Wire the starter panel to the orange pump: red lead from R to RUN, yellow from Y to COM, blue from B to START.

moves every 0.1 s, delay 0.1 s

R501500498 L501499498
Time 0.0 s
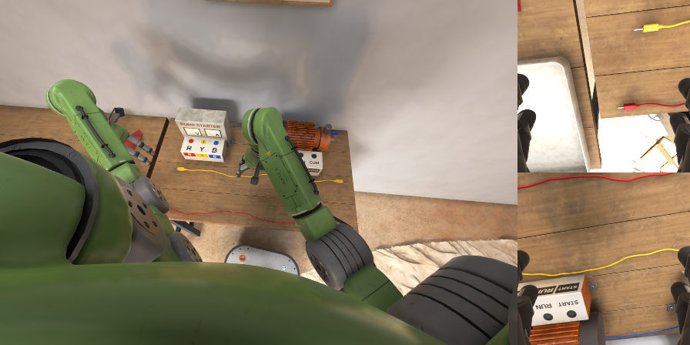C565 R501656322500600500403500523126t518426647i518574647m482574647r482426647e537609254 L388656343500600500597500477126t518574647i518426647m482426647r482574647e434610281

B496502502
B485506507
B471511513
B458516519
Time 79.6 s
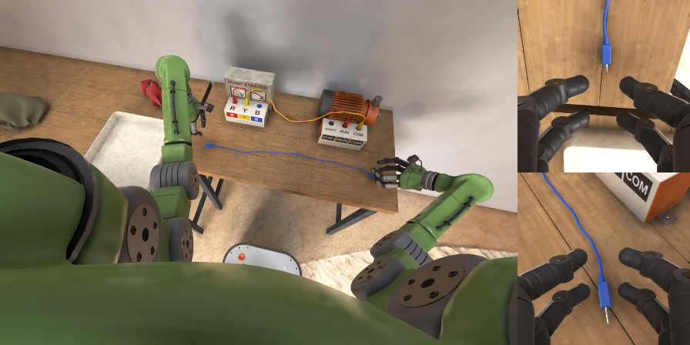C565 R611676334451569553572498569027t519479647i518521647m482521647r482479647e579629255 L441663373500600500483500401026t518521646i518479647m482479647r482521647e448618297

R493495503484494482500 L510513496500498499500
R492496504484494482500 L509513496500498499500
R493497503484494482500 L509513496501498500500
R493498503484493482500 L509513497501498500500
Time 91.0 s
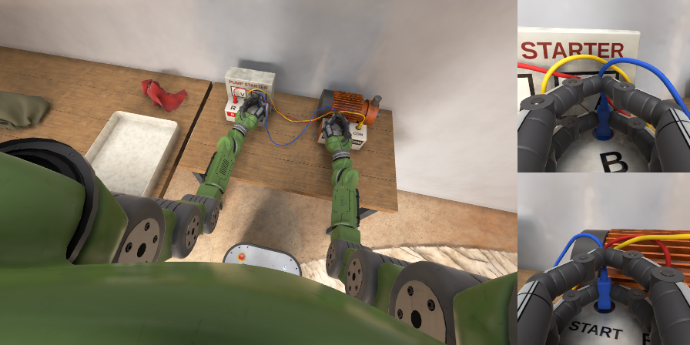C565 R574664386499492600600499501000t519497646i518506647m482511646r482489646e554641255 L499665412546496589589499454000t518503646i518493647m482489645r482511645e457639286

hold
R500509500 L499509499
R500503500 L499503499
R500499500 L499499499
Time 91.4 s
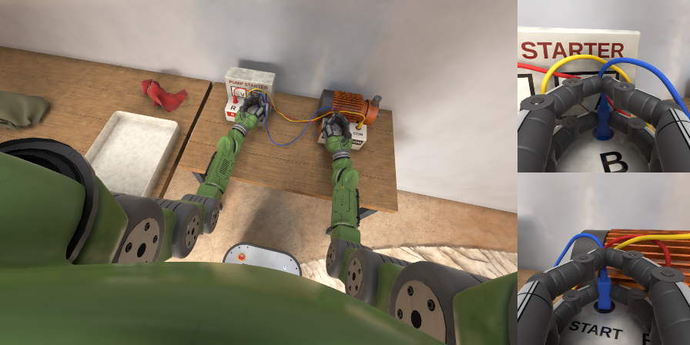C565 R574663386499493600600499501000t519497646i518506647m482511646r482489646e554642254 L499665412546497589589499454000t518503646i518493647m482489645r482511645e457639285

R500497499 L499497499
R500497499 L499496499
L499497499
R500499499 L499499499
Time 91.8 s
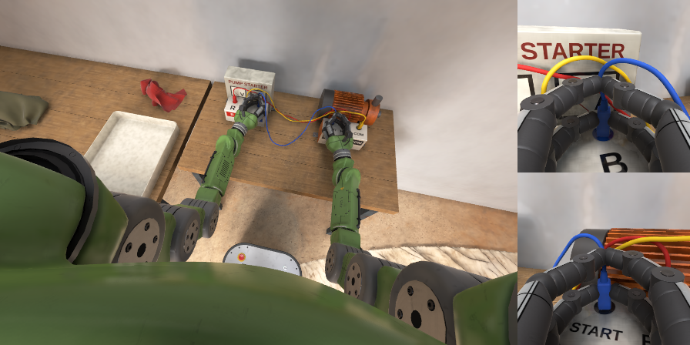C565 R574663384499495600600499501000t519497646i518506647m482511646r482489646e553642250 L499664409546499589589499454000t518503646i518493647m482489645r482511645e456640281

R499501500 L499501499
hold
hold
R500501500
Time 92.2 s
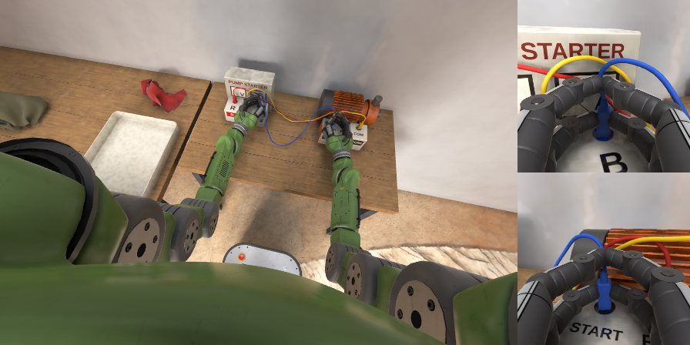C565 R574663384499495600600499501000t519497646i518506647m482511646r482489646e553642250 L499664410546498589589499454000t518503646i518493647m482489645r482511645e456640281

hold
R500501499t500528480i500458468m500459472r500541472 Lt500471480i500541469m500538474r500461474
R500501498t500512491i500477485m500476487r500524487 Lt500488491i500523485m500522488r500477488
Rt500492498i500502497m500498498r500501498 L499500498t500508499i500499497m500501499r500499499
R500501498t500485501i500513500m500507501r500493501 Lt500515500i500489500m500493501r500507501
R500501497t500486501m500508500r500492500 L499500498t500515501i500486501m500492501r500507501
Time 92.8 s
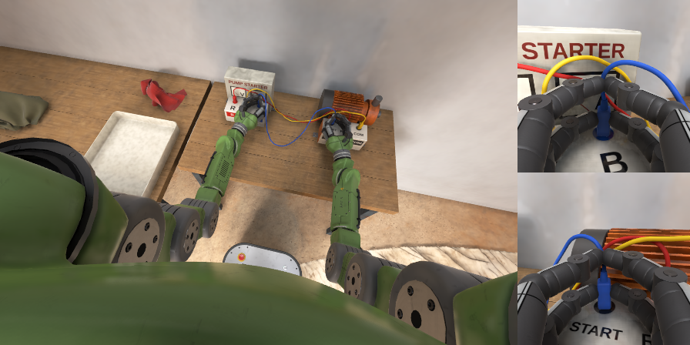C565 R574663384499495600600499501000t519492645i518506645m482513646r482487646e553642250 L499664409546499589589499454000t518508645i518493645m482488645r482513646e456640281

R500500496t500492502m500507501r500493501 L498500497t500510501i500486502m500493501r500507501
R500497491t500498500m500503500r500497500 L496497491t500502501i500495501m500497501r500503501
R500496481499499499500 L491495482500501501500t500499500i500500501r500501500
R504492472497497497500t500496500i500505500m500504500r500496500 L484490475499503504500t500503500i500497500m500496500r500503500
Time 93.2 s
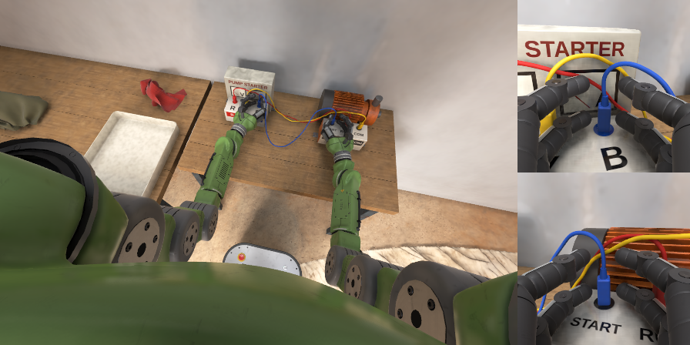C565 R574663381499495600600499501021t519481647i518518647m482519647r482481646e553642248 L498664407546499589589499454024t518520647i518480647m482481647r482520647e456640278

R511484468495495495500 L475483472498505507500i500497500
R519479470492493492500m500503500r500497500 L468478476496507510500r500503500
R527476477489491491500e501500497 L463476483494509513500e492491493
R533475483486491490500e511497511 L460475488493510515500
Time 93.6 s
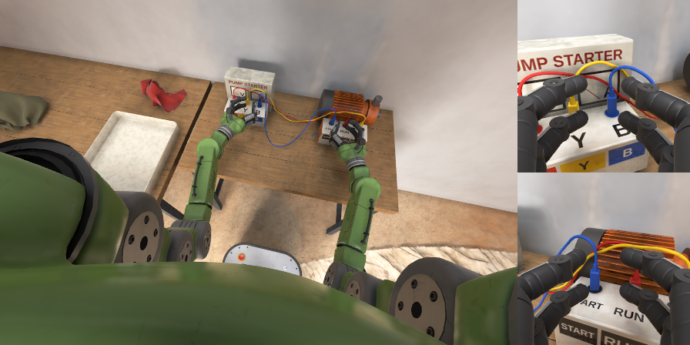C565 R579656370491505599599491510029t519477647i518523647m482523647r482477646e550643238 L487657397553508585584507447029t518523647i518477647m482477646r482523647e452642267

R536474485486491489500e517495519 L459475489492510515500
R535473484486490489500 L460474489492510515500
R534473483486490489500 L460474488492511516500
R531474485487490490500 L463475489493510515500
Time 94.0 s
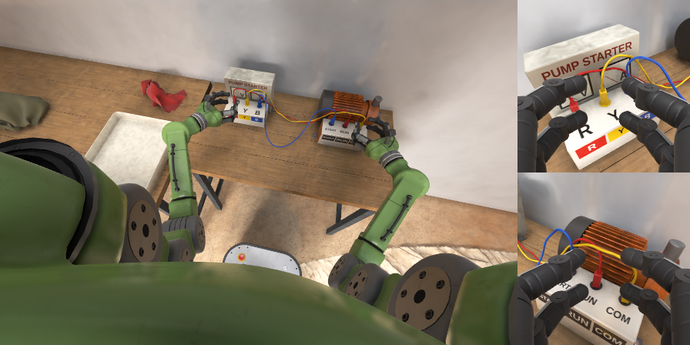C565 R593647362480526594594480526030t519477647i518523647m482523647r482477646e555642242 L471648392560529575573518434030t518523647i518477647m482477646r482523647e449637268

R526478488489492492500 L469479491495508512500
R518485492493494494500 L479486494496506508500
R508493496 L490492497
R501498498499499499500
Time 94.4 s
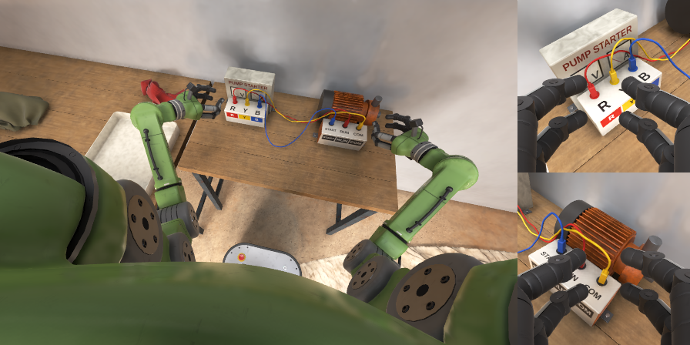C565 R602640358475541588589474538030t519477647i518523647m482523647r482477646e565639250 L459641389561543566563523426030t518523647i518477647m482477646r482523647e445633275

hold
R499499499
hold
hold
L501501499
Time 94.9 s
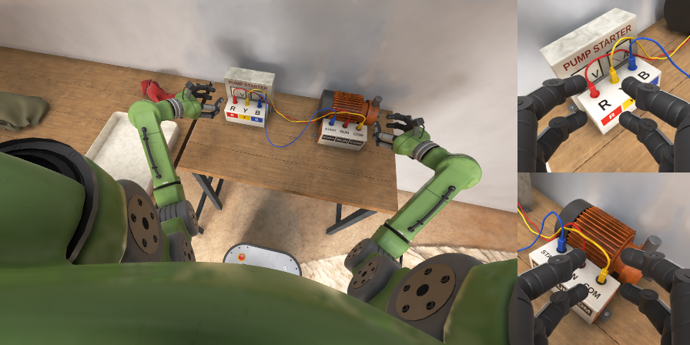C565 R602640358475541587589474538030t519477647i518523647m482523647r482477646e566639250 L459641389562543566563523426030t518523647i518477647m482477646r482523647e444633276

hold
hold
hold
hold
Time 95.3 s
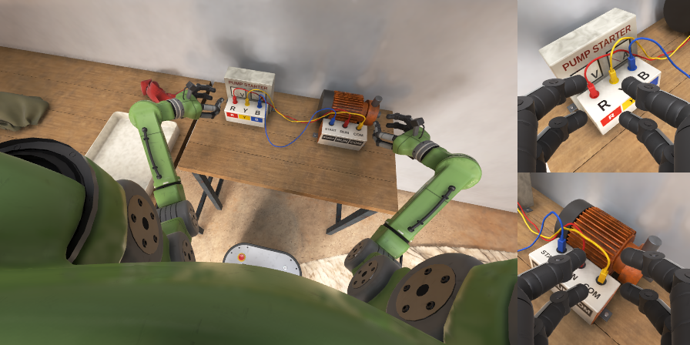C565 R602640358474541587589474538030t519477647i518523647m482523647r482477646e566639250 L459641389562543566563523426030t518523647i518477647m482477646r482523647e445633276

hold
hold
hold
hold
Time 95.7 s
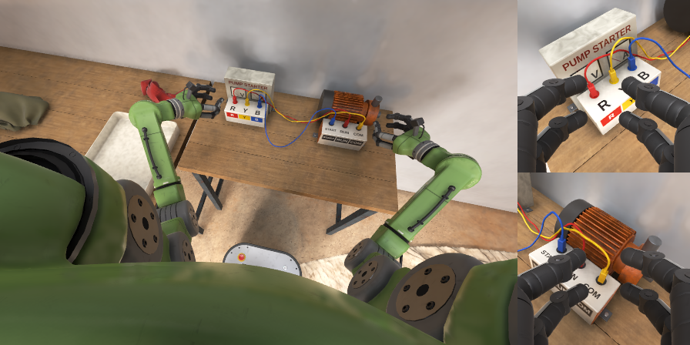C565 R602640358474541587589474538030t519477647i518523647m482523647r482477646e566639250 L459641389562543566563523426030t518523647i518477647m482477646r482523647e445633276

hold
hold
hold
hold
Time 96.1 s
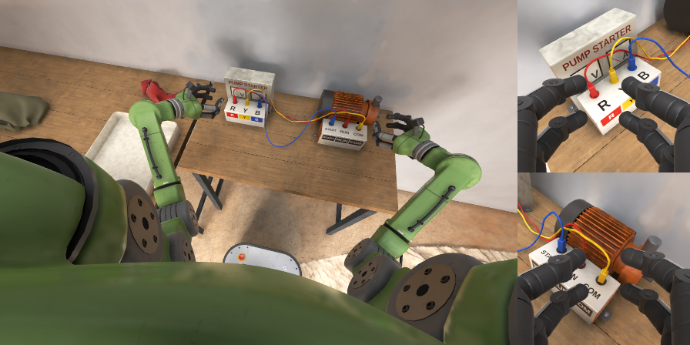C565 R602640358474541587589474538030t519477647i518523647m482523647r482477646e566639250 L459641389562543566563523426030t518523647i518477647m482477646r482523647e445633276

done
